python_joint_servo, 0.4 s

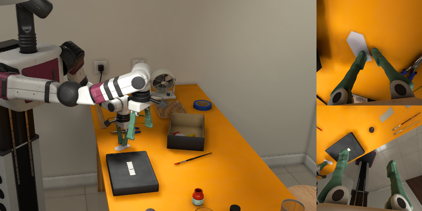R joints 87 -4 32 -164 112 -152, 535 49 1102, 0 0 -100, 0 -100 0, 100. L joints -31 37 116 37 -81 -101, 182 416 776, 1 -4 -100, -96 29 -2, 14. Torso joints 810. Camera 1253 -1008 1761, -48 78 -40, 85 53 3
right.servo_j([1.522, -0.074, 0.557, -2.858, 1.957, -2.646])
right.gripper.move(0.100)
left.servo_j([-0.541, 0.654, 2.024, 0.646, -1.407, -1.760])
left.gripper.move(0.014)
torso.move(0.810)

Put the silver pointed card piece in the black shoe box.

right.servo_j([1.527, -0.075, 0.551, -2.858, 1.954, -2.644])
left.servo_j([-0.693, 0.519, 2.126, 0.482, -1.397, -2.081])
